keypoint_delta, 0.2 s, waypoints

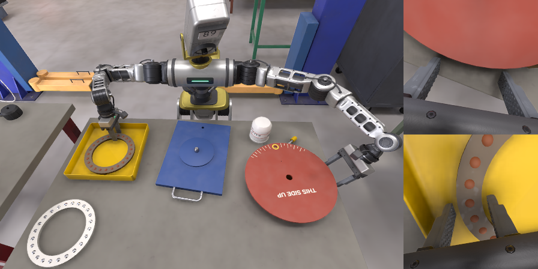R -434 740 643, 0 99 -13, -5 -13 -99, 44. L 481 733 407, -52 85 -6, -12 0 99, 80. Base. Camera 762, -3 76 65, 100 4 0

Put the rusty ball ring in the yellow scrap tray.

R500500500500501505500500496 L500500500 B500500500
